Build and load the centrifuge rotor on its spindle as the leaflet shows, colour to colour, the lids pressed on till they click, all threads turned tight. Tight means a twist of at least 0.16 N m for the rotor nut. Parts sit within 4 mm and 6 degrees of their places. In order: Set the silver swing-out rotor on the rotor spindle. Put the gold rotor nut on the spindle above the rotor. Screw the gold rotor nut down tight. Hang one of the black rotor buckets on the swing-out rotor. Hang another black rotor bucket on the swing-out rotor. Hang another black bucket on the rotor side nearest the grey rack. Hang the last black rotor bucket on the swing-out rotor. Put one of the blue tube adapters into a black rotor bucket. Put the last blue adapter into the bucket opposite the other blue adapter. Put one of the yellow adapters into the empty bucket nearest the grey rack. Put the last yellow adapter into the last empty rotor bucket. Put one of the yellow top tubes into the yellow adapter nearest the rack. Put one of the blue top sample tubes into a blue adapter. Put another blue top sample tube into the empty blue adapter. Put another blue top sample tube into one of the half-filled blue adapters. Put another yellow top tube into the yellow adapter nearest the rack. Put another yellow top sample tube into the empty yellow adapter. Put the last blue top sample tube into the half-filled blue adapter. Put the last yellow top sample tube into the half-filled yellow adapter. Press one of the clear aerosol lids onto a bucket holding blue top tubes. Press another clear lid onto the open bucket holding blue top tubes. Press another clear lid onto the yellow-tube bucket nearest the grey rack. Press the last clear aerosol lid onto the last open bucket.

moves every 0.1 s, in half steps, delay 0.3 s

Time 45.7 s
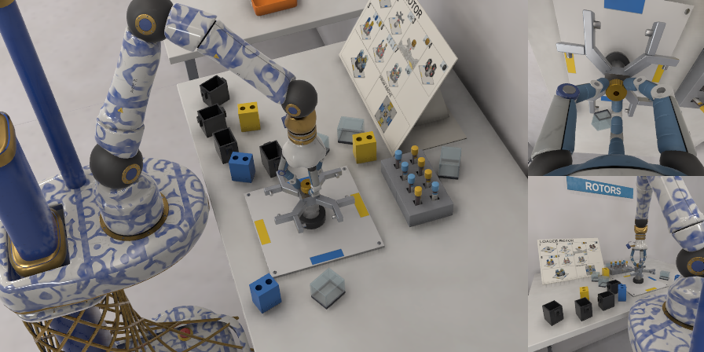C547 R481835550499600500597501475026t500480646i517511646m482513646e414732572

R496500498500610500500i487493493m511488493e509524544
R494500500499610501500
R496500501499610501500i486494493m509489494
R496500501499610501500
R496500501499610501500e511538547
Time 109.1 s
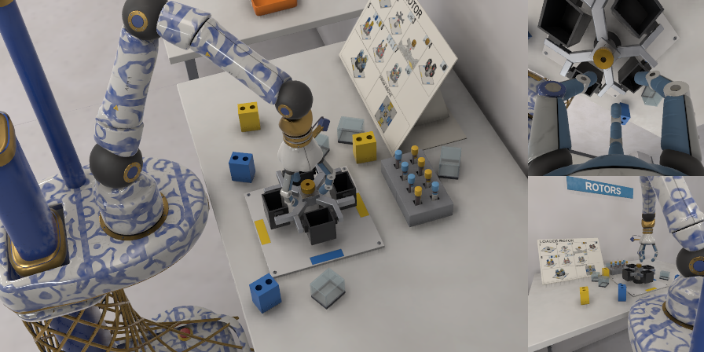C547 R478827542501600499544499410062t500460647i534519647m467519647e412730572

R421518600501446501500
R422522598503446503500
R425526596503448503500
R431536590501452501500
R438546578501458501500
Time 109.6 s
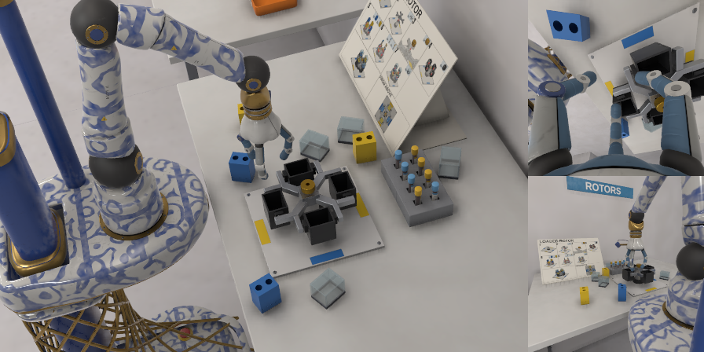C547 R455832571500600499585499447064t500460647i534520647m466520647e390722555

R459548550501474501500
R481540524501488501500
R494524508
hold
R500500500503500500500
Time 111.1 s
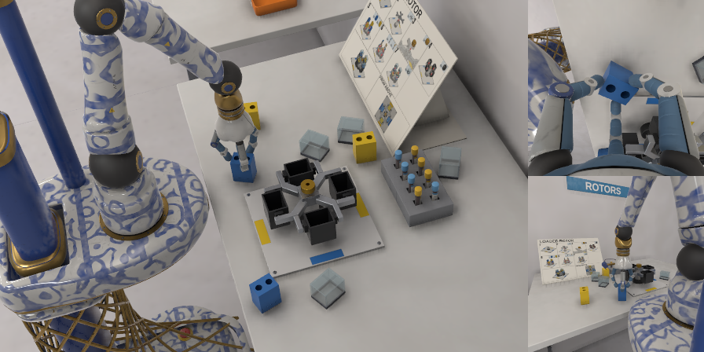C547 R441849588500600501597501475044t500471646i526515646m474515646e391725571

hold
hold
hold
R500478500
R500456500
R499432499
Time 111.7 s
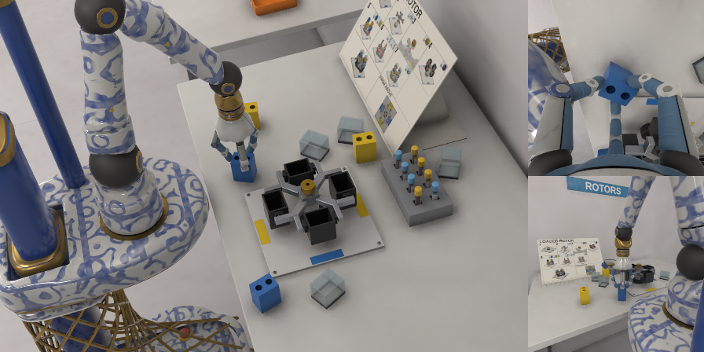C547 R441849588500600501597500475039t500474646i524514646m475514646e391725571

R503416497499498501500
R520416486499492501500
R540424476499486499500
R562438463499474499500
R579450453499466501500
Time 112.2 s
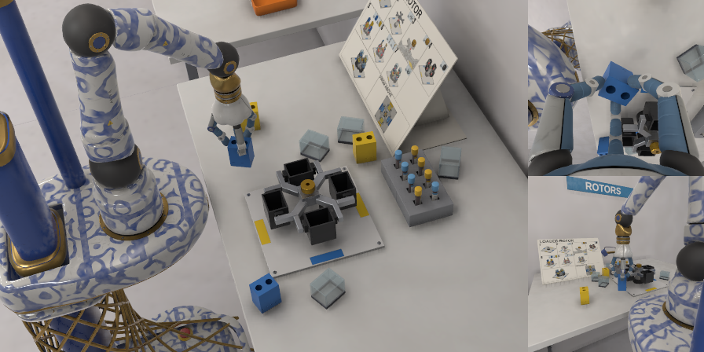C547 R443832587500600502598501478039t500474646i524514646m475514646e390722546

R591462447499460501500
R596470447499458499500
R589486451497462497500e539522620
R576502455499468499500
R550514469499478499500i486494495
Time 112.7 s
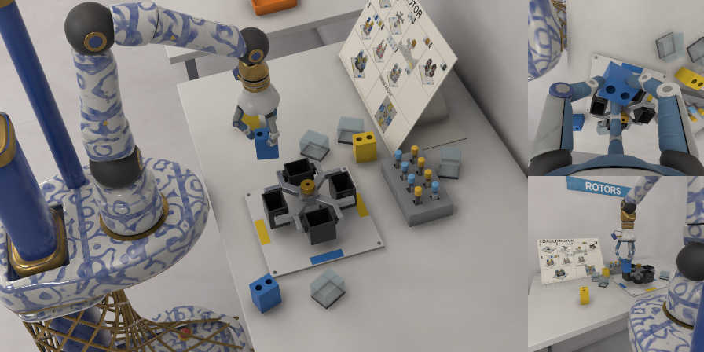C547 R463819575499600502600501509039t500474646i524514646m475514646e391723562

R524522485499488499500
R507516496
hold
Rm515494494
R500498500
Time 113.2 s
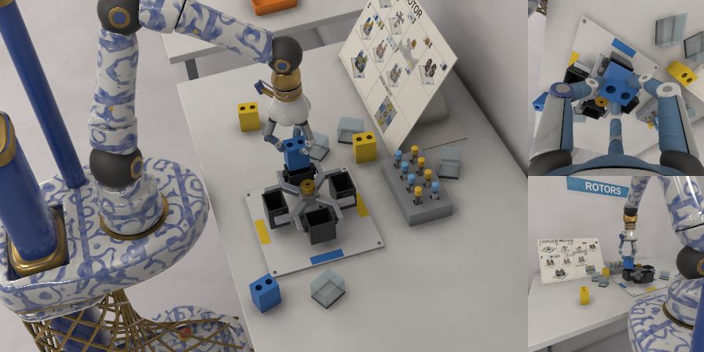C547 R475822568499600501597501526039t500474646i524514646m475514646e401727573

hold
hold
hold
R500502500
R499506501501502499500
R499510501501504499500
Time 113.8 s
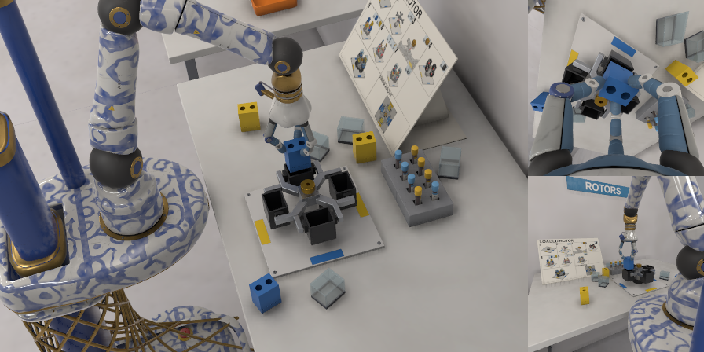C547 R475822568499600501597500525039t500474646i524514646m476514646e401727574

R500510500t500508497i485494494
R500510500
R500512500
R499512499
R500510500
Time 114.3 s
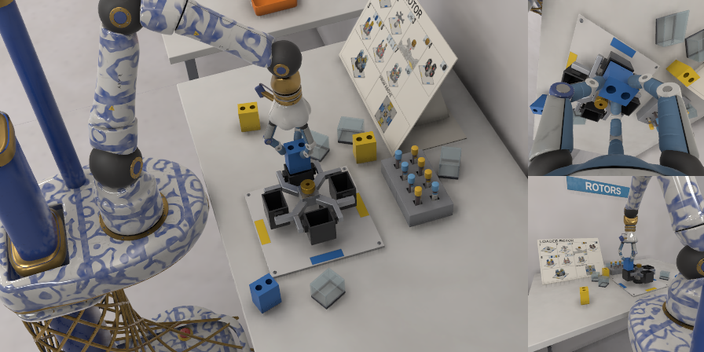C547 R475824568500600501597500524039t500474646i524514646m475514646e402728574

R500508500
R500510500
R500510500
R500510500
R500510500
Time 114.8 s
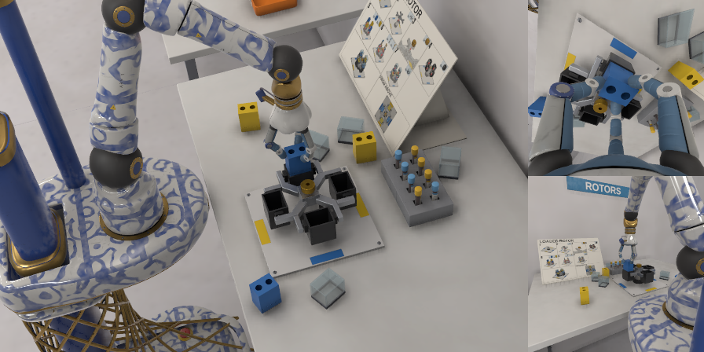C547 R475827568500600501597500524039t500474646i524514646m475514646e403728575

R500512500
R500512500
R500510500
R500510500
R500510500
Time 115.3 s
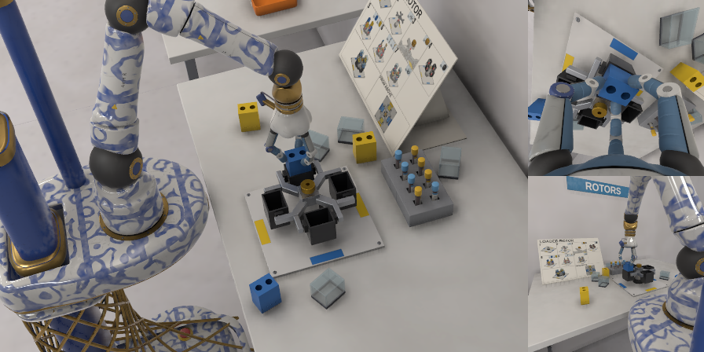C547 R475830568500600501597500524039t500474646i524514646m475514646e404729576

R500510500
R500510500
R500510500i485495494m515495494
R500510500
R500510500
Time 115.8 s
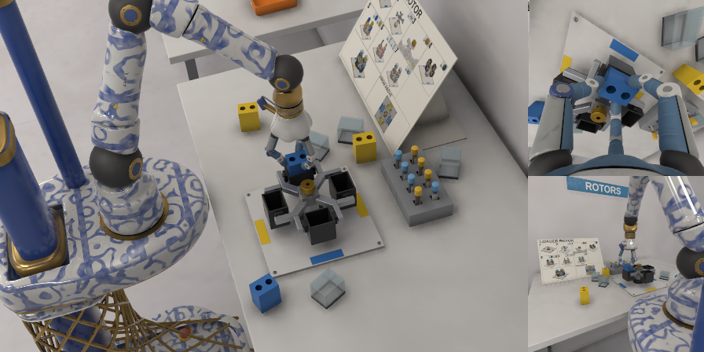C547 R475834568500600501597500524039t500474646i524514646m475514646e406730577

R500510500
R500510500
R500510500
R500508500
hold
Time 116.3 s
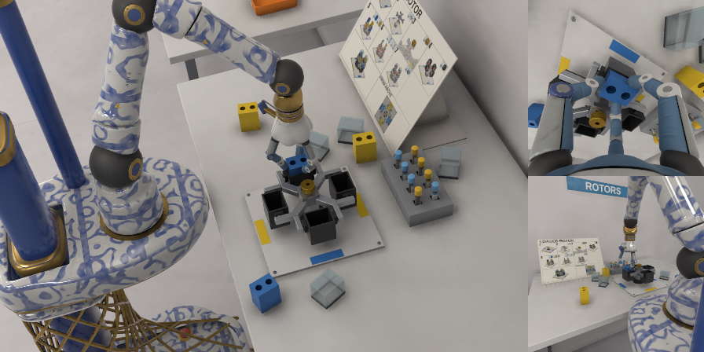C547 R475836568500600501597500524039t500474646i524514646m475514646e407731578

hold
Rt500506498i488496496m511496496
Rt500502500i496499499m504499499
Rt500499500i501500500m499500500
Rt500499500i501501500m499501500
Rt500498500i502501500m499501500
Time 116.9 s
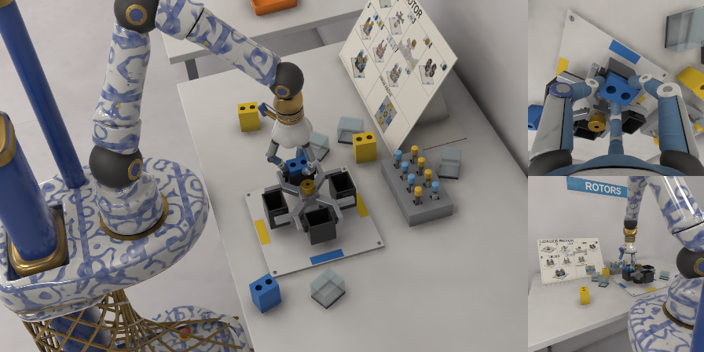C547 R475838568500600501597499524039t500474646i524514646m475514646e407731579

Rt500498500i502501500m498501500
Rt500494500i505503500m495503500
Rt500490500i508504500m490506500
Rt500490500m493505500
Rm496503500
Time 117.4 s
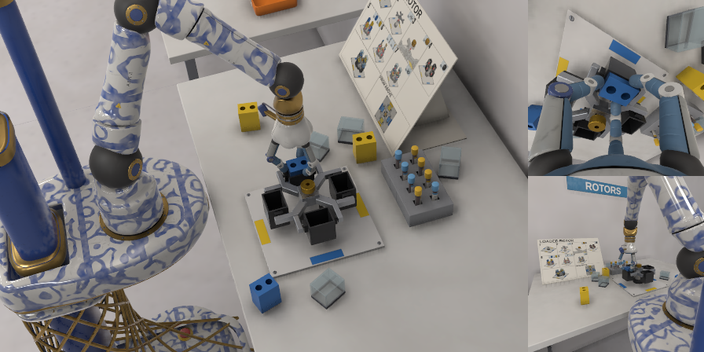C547 R475838568500600501597500524044t500472646i526516646m473515646e407731579

hold
hold
hold
R500478500
R500456497e478488488
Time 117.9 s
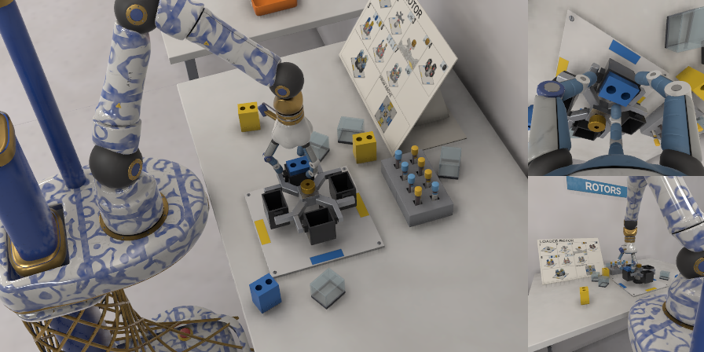C547 R475838568500600501597500524064t500460646i534520646m465520646e408731579

R497452491e476486484
R495462483500498500500e481488480
R488476456500494500500
R479490426500490500500
R474502400499488501500
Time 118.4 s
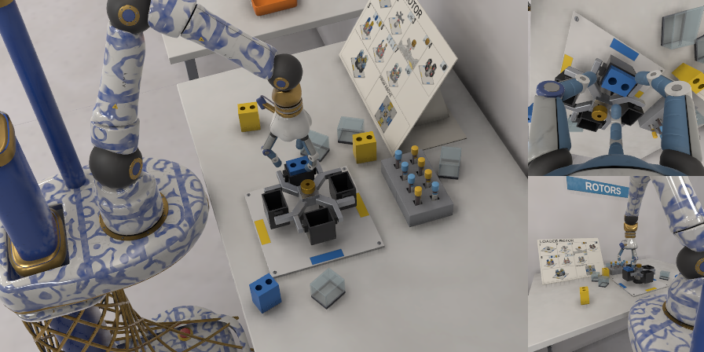C547 R475831568500600501597499524064t500460646i534520646m465520646e404729576

R471512387499486501500
R469518383497484500500
R468520382497484500500
R468520382497486500500e525504479
R468522382499486501500
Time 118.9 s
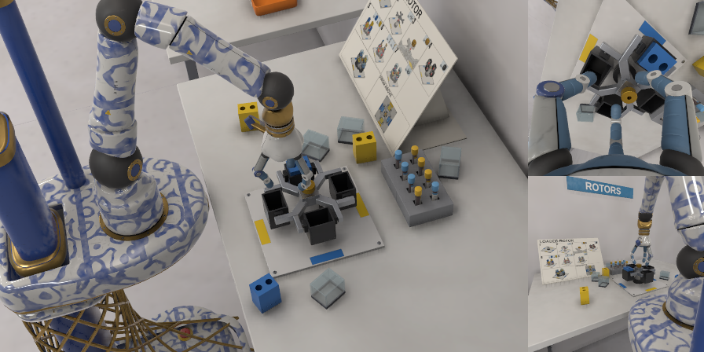C547 R470829547500600502595499533064t500460646i534520646m465520646e402725565

R468524382499484501500
R469524383497484500500
R472530392497486500500
R474538406497488500500
R483540436
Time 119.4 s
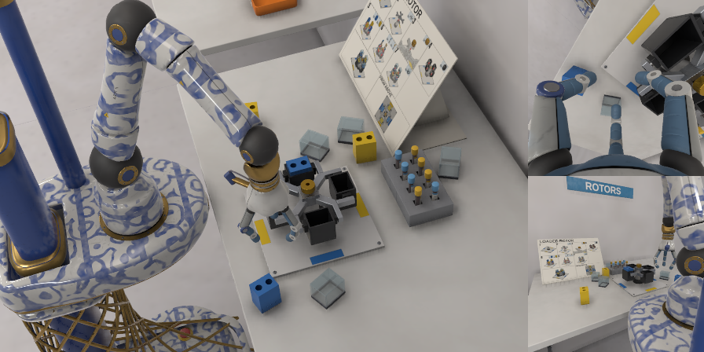C547 R461835516500600502589499546064t500460646i534520646m465520646e409726557

R491534467497496500500
R496520487
hold
hold
hold
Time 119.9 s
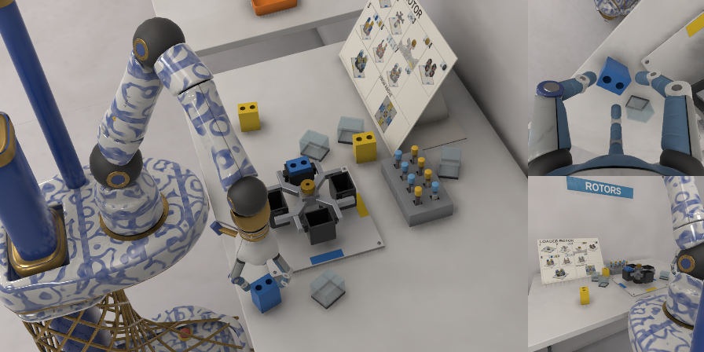C547 R456844495500600501584500554064t500460646i534520646m465520646e421731549

hold
R500510500t500505500i495498500m504497500
R499520499t500510500i491495500m509494500
R500524497t500511500i490494500m510494500
R500520500t500510500i491495500m510494500
R500510500t500501499i497498499m503499499
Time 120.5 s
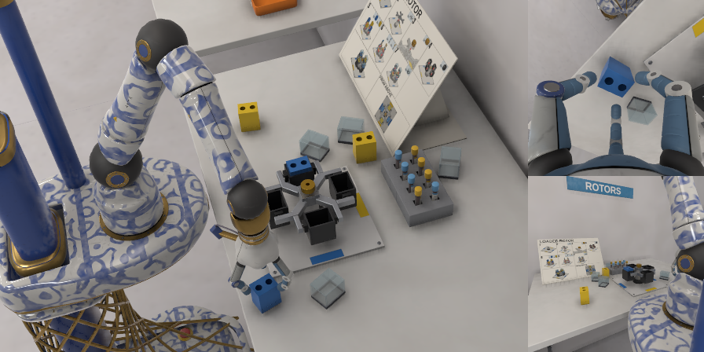C547 R456845495500600500584500554063t500461646i534519646m466520646e422732549

R501504501t500505498i492496497m508496497
Rt500509497i487493495m513494495
R500500500
hold
Ri488494495
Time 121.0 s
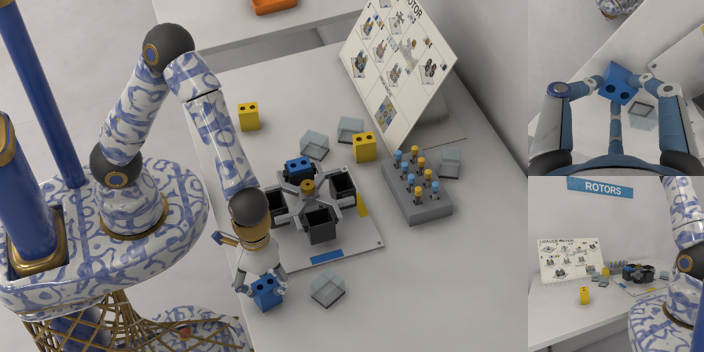C547 R455850495500600500584500554041t500472645i525514646m475514646e424733548

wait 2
R500476500e493494513
R500452500e477486516
R503438503500502500500e461480515
R507432510e457480513
R526430530500508500500e460482522
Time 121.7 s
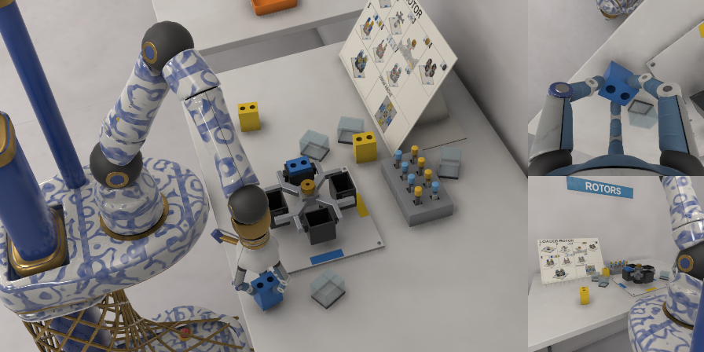C547 R456845495500600500584500554039t500473646i524513646m475514646e422732549

R547436555501514501500
R563444572501518501500
R571452581501520501500
R574458587500522500500i488495495
R575464588501522499500
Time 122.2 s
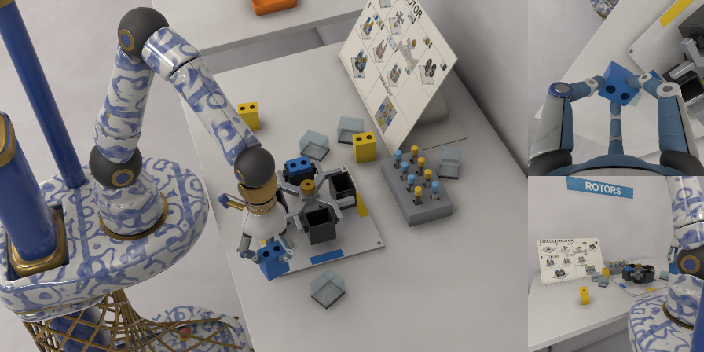C547 R464827505500600500589500546039t500473646i524513646m475514646e413727556

R570476583503520500500
R559490571503518500500e530520538
R540508548501512499500e526518530
R522518526501506499500
R508514509
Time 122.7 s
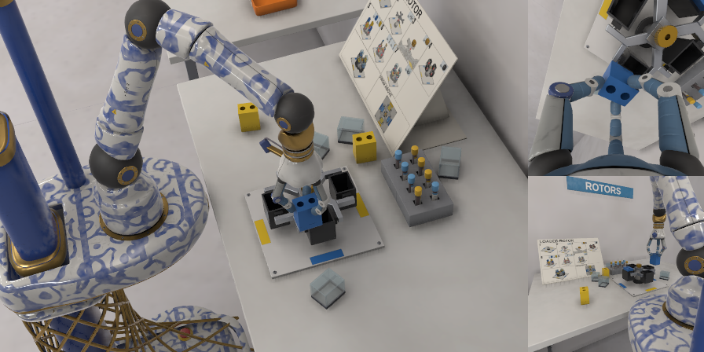C547 R481820525500600500595500530039t500473646i524514646m475514646e415730564

hold
hold
hold
hold
R500502500
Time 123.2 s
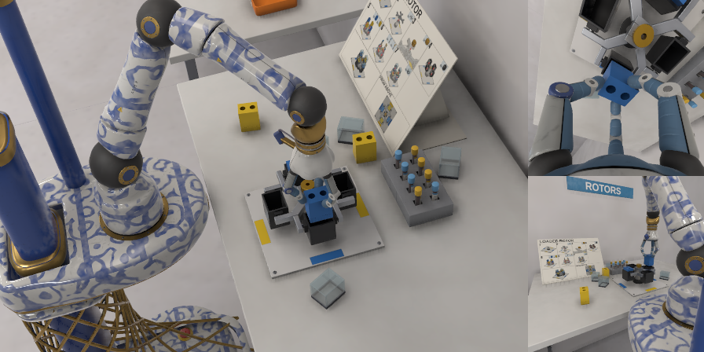C547 R486822530500600501597500526039t500473646i524514646m475514646e419732568

R500506500497498500500
R500510500497496500500
R499510501
R499510501
R500510500t500507497i487496496m513495495
R500510500
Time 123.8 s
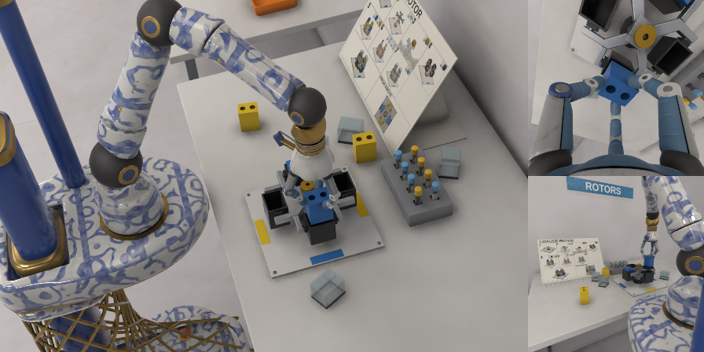C547 R486824530500600500596500528039t500473646i524514646m475514646e419733569

R500510500
R500512500
R500512500
R500510500
R500510500
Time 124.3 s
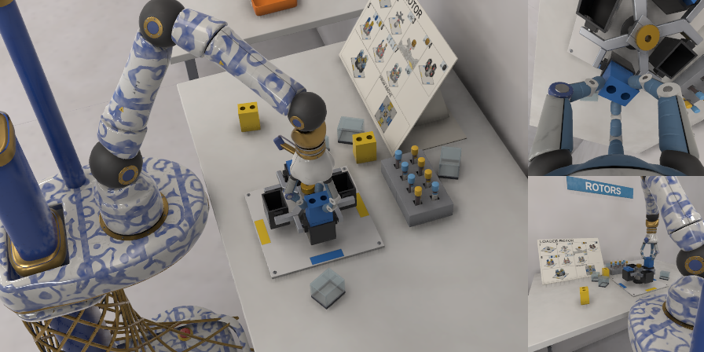C547 R485827530500600500596500527039t500474645i524514646m475514646e421733569

R500510500
R500510500
R500510500
R500510500
R500510500
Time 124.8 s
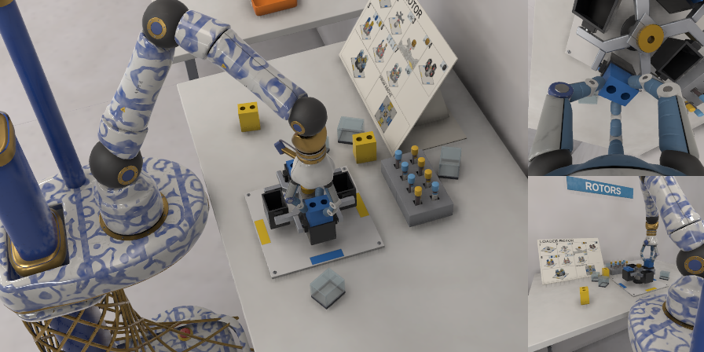C547 R486830530500600500596500527039t500474645i524514646m475514646e422734569

R500510500
R500510500
R500510500
R500512500
R500512500
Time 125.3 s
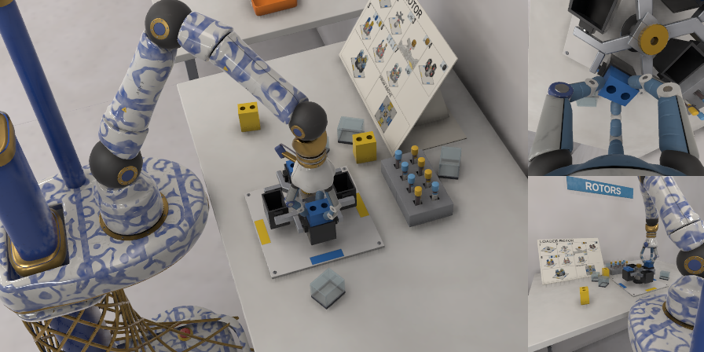C547 R485833530500600500596500527039t500474645i524514646m475514646e423735569

R500510500
R500510500
R500510500t500506498i487494495m514496495
R500510500
R500506500
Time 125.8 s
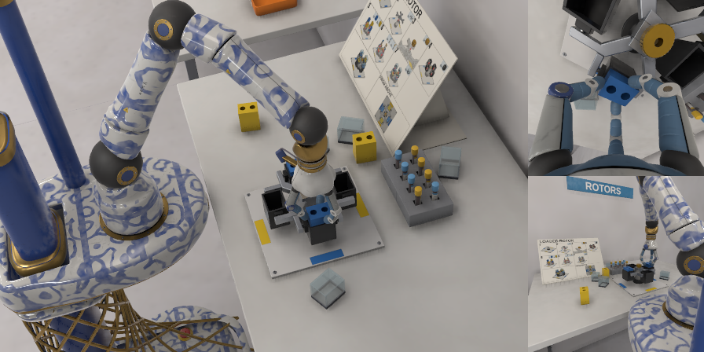C547 R485836530500600500596500527039t500474645i524514646m475514646e425736569

hold
R500502500
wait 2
Rt500503499i493498498m507497498
Rt500501500i499500500m501500500
Rt500499500i501500500m499501500
Rt500498500i501501500m499501500
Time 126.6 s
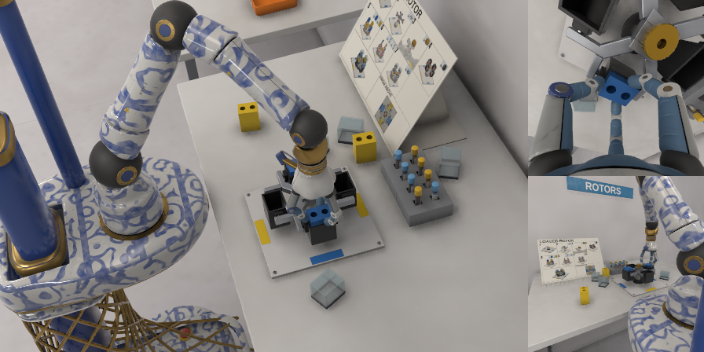C547 R486838530500600500596500527039t500474645i524514646m475515646e425736569

Rt500498500i502501500m498501500
Rt500497500i503502500m498502500
Rt500491500i509505500m492505500
Rt500490500m490506500
Rt500492501m494503501
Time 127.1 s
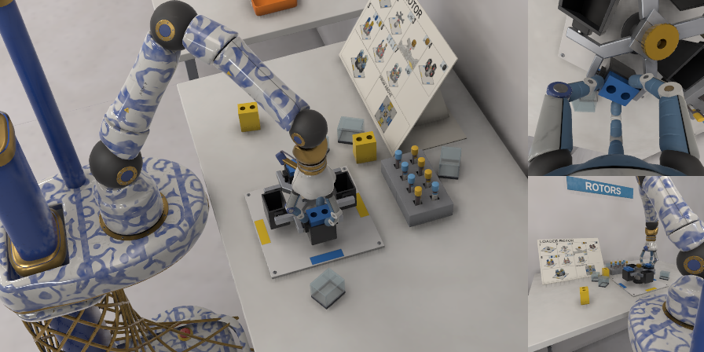C547 R485838530500600500596500527044t500471646i526515646m473516646e425736569

hold
Ri501501501
hold
hold
R500478500
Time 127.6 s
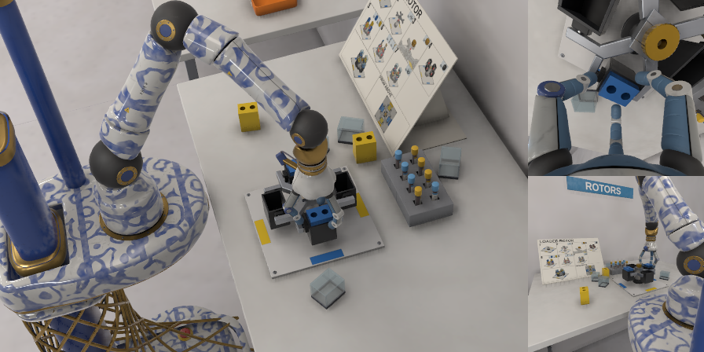C547 R485838530500600500596500527064t500460647i535520646m465520647e425736569

R500456500e482490501
R500448503
R504456510
R517472533500502500500
R529488560501504501500
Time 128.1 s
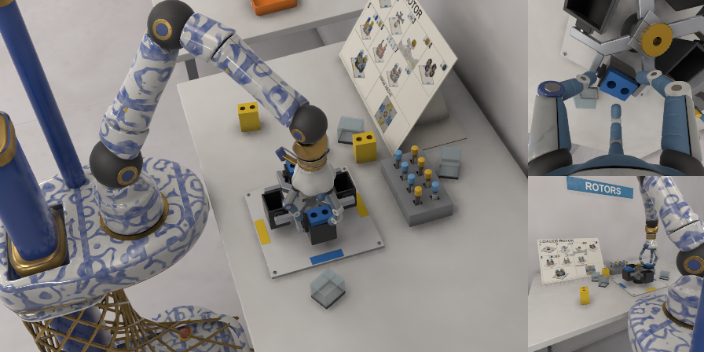C547 R486833530500600500596500527064t500460647i535520647m465520647e423735569

R541502587501506501500
R547510602500506500500
R549518607500506500500e520534553
R551522609500506500500e524540554
R552524610501506499500e524542549
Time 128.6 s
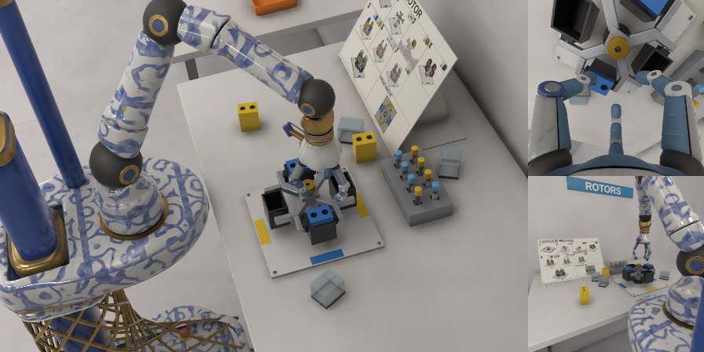C547 R493828545500600500597500524064t500460647i535520647m465520647e423737576

R551524609501508499500e524544543
R549524607501508499500e527548540
R551526606501506499500e529552536
R547532599503506497500e530556532
R542538585
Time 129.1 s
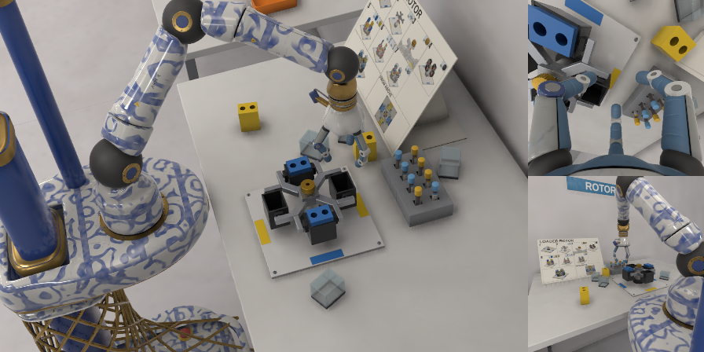C547 R505833571499600499598501519064t500460647i535520647m465520647e428747587

R527538557501502499500
R515534527501502499500
R505520509
hold
R500500500
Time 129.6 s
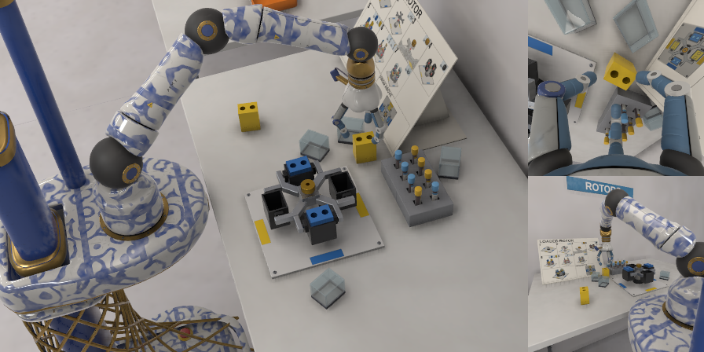C547 R515842595499600499599501514064t500460647i535520647m465520647e436761595

hold
hold
R499512499t500503500i497498500m503498500
R497522500t500509500i492495500m508495500
R497524500501500499500t500512500i489494500m511494500
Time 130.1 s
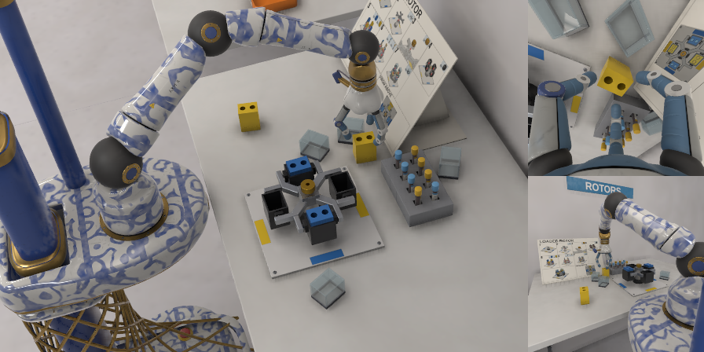C547 R516844596500600500599500514064t500460647i535520647m465520647e437762595

R500520500t500511500i489494500m510494500
Rt500503499i495497498m505497498
Rt500507497i491495496m509495496
R500502500t500510496i486492494m514493494
R500500500
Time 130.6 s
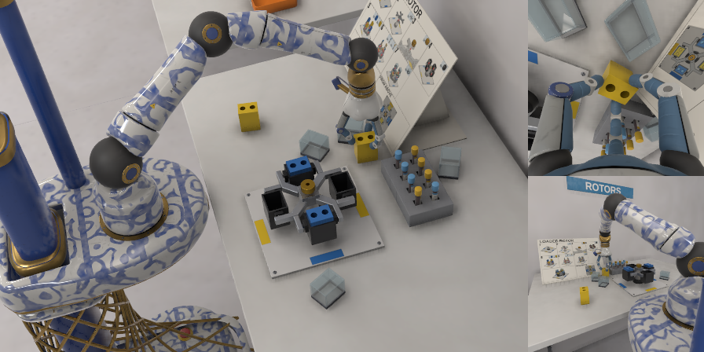C547 R516849596500600501599499514042t500472647i526514647m475514647e437763596

hold
hold
Ri487494495
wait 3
R500474500
R499448499
R496432493500506500500
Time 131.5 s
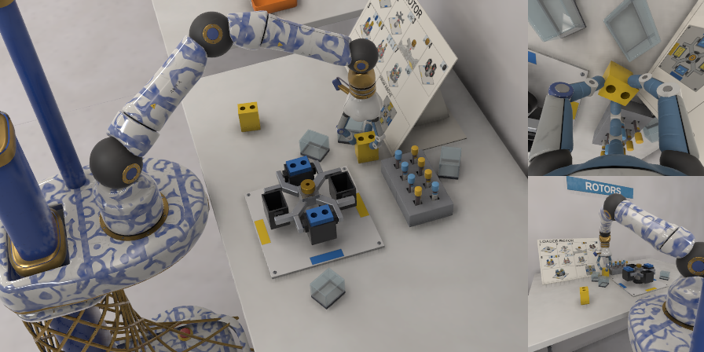C547 R516849596501600501599499514039t500473646i525514646m476514646e437764596

R493430484500514500500e486476494
R487436469500530500500
R480446453500548500500
R476458443499558501500
R475466438500564503500
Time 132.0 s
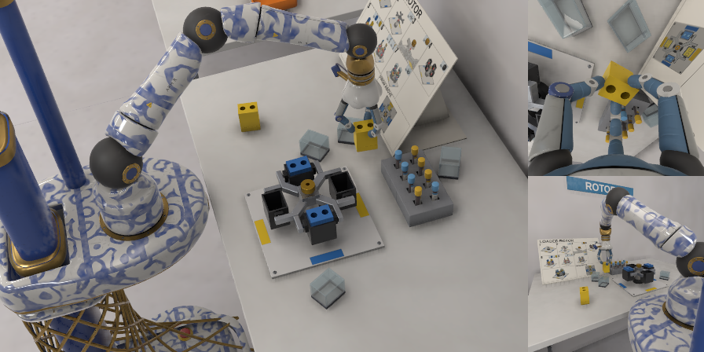C547 R515837595501600501600499509039t500473646i525514646m476514646e435758594

R475470436500566500500
R473472434500564500500e483482497
R473474437500564500500
R476476437500564500500
R475476436499564501500
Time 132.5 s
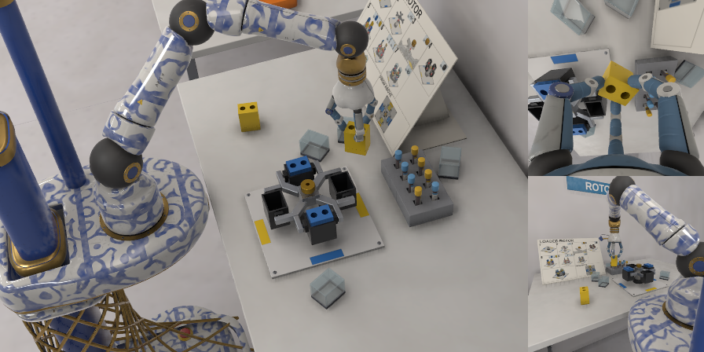C547 R509826580501600501590499457039t500473646i525514646m476514646e429750592

R473478437499564501500
R476488443500558500500e497498500
R480498450500550500500i486494495m514495495
R487514466500534500500
R493522481500520500500
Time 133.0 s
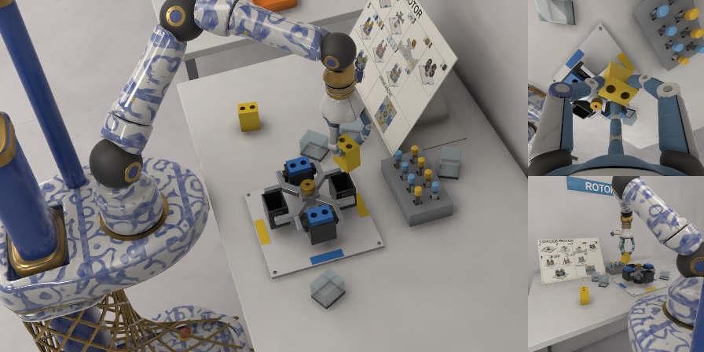C547 R502819562502600500546500411039t500473646i525514646m476514646e425746590

R497518491499508501500
hold
hold
hold
hold
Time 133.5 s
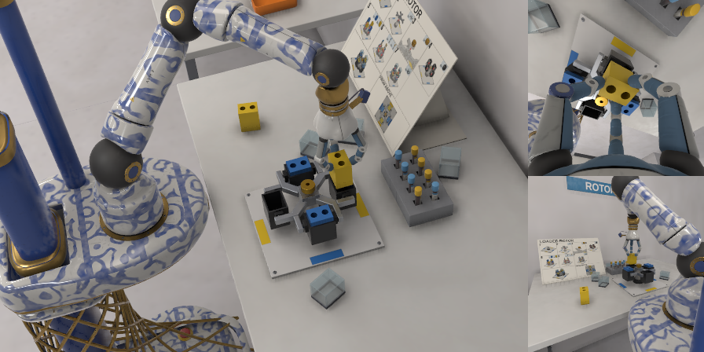C547 R499822555502600500524500403039t500474646i525514646m476514646e426748591

R501500501
R503504503499500501500
R504508504
R503510503
R501510501
R500510500i485495494
